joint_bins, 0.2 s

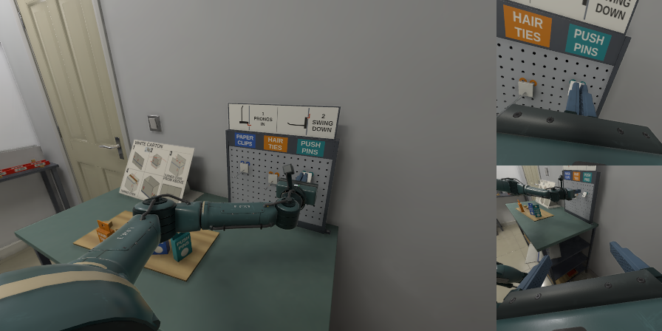R joints -4 47 32 119 -66 78 -60, 387 -293 251, 44 85 -28, 89 -38 26, 110. L joints 69 48 -78 94 -20 -59 96, 686 304 257, 97 24 7, 24 -97 0, 3. Torso joints 401. Base. Head 39 21. Camera 100 59 529, 72 59 -36, 64 -77 0

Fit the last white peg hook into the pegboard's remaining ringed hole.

127 127 128 128 128 128 127 255 116 123 123 115 80 125 163 0 129 128 128 128 128 128
